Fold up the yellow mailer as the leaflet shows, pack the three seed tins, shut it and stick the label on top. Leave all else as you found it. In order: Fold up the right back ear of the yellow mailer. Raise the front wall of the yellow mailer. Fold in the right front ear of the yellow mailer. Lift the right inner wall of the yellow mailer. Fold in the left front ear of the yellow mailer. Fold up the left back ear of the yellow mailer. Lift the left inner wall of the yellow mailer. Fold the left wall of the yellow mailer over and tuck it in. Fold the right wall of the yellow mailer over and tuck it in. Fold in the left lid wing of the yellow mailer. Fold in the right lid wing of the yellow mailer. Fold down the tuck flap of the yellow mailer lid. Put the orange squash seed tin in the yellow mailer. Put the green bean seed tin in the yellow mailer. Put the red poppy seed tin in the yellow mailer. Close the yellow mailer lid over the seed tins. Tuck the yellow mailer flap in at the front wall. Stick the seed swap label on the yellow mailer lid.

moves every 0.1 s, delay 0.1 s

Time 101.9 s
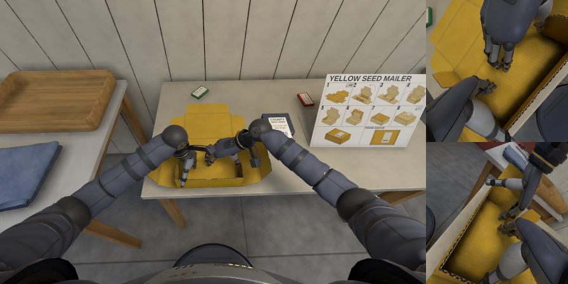C554 R510662341499600500400499503096t516489623i521605624m504606626r488607622l472603603e587613285 L477661328489587453480451415096t515512623i521394624m504397626r487393621l472397603e416616280 E500555

R516487523t499516501i500488501m500488499r500488500l500490505 Lm500482496
R522482534499499500500t499514500i500490500m500489499r500489500l500490505 Lm500481496
R520484534498498500500t500512500i500494498m500487500r500489500l500489503
R515490531497498499500t500513500i500492499m500487501r500489500l500489501 L498510499m500480496
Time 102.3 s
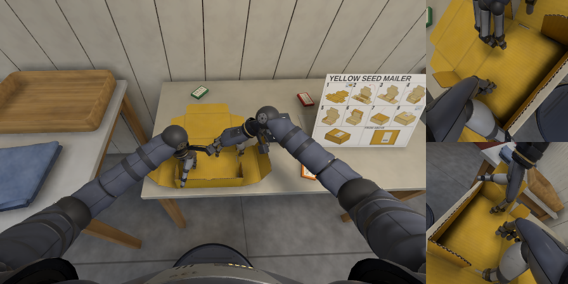C554 R517656351499600499400499502073t515505624i521592626m504594625r488595622l472592608e588609290 L477661328489587453480451415096t515511623i521394624m504397626r487393621l472397603e416616280 E500555

R511495529497499499500t500515500i500488500m500488501r500489500l500487500 Lt501495501
R508498527496499500500t500513500i500487500m500488500r500489500l500489500 Lm499479495
R508500526496499500500t500509500i500488500m500488500r500488500l500488500
R507500525496500500500t500508500i500488500m500487500r500488500l500495500 Lm499478495
